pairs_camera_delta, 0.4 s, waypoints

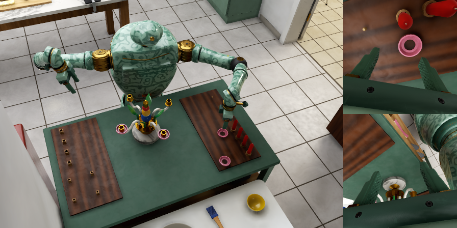R -494 -146 1717, 30 60 74, 4 -78 62, 70. L 287 38 1803, -5 63 78, -11 77 -63, 72. Base. Camera 1509, 4 -63 -78

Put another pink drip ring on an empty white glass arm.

R: position x=-1 y=+0 z=+0 rotation rx=+0.1 ry=+0.0 rz=+0.0 | L: position x=+0 y=-1 z=+0 rotation rx=-0.1 ry=+0.0 rz=+0.0 | base forward=+3 left=+35 turn_left=-4.2
